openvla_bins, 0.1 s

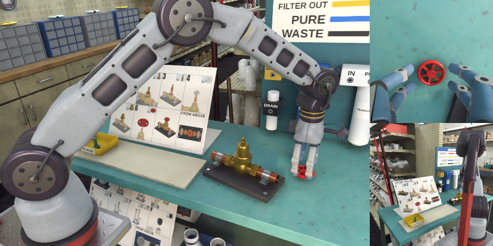R 345 122 802, 8 90 43, -51 41 -76, 61, tips 18 -38 146, 18 39 147, -18 39 147, -18 -39 147. Camera 514, -7 -90 -43

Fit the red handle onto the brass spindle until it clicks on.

128 131 130 128 128 128 124 128 128 128 128 128 128 128 128 128 128 128 128
